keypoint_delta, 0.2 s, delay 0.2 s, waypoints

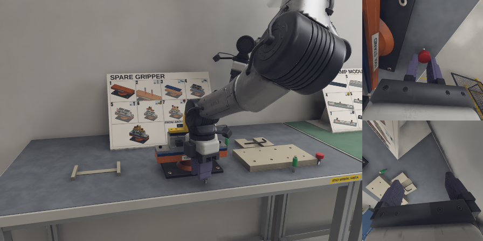R 219 183 1135, -22 97 5, 20 0 98, 94. L 56 351 686, 0 100 0, 47 0 -88, 23. Base. Camera 392, 0 28 96, 100 0 0

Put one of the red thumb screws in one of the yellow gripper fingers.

R500499500 L499483492489500520510500480 B500500499
